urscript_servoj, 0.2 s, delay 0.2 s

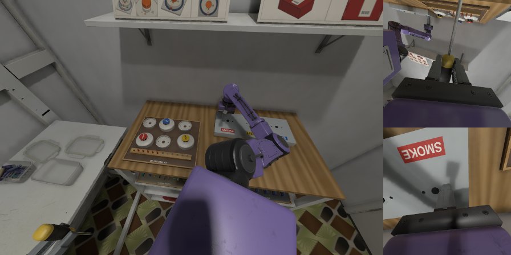R joints 131 138 69 97 -74 -126 79, 172 -685 57, 0 -1 -100, 96 29 0, 0. L joints 79 73 76 122 14 -47 -103, 396 82 194, 0 -100 -6, 100 0 0, 29. Torso joints 804. Base. Head -62 49. Camera 85 -67 647, 30 -58 -75, -89 -46 0
servoj([2.2852, 2.4113, 1.2036, 1.6979, -1.2927, -2.2033, 1.3875]) # right
rq_move(255) # right
servoj([1.3778, 1.2811, 1.3309, 2.1231, 0.2425, -0.8250, -1.7947]) # left
rq_move(177) # left
set_torso([0.804])
set_base([0.000, 0.000, 0.0000])
set_head([-1.0906, 0.8561])

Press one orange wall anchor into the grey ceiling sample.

servoj([2.2856, 2.4063, 1.1696, 1.6718, -1.3218, -2.1507, 1.3533]) # right
servoj([1.3829, 1.2727, 1.3321, 2.1230, 0.2383, -0.8145, -1.7886]) # left
rq_move(255) # left
set_torso([0.802])
set_base([0.000, 0.000, -0.0002])
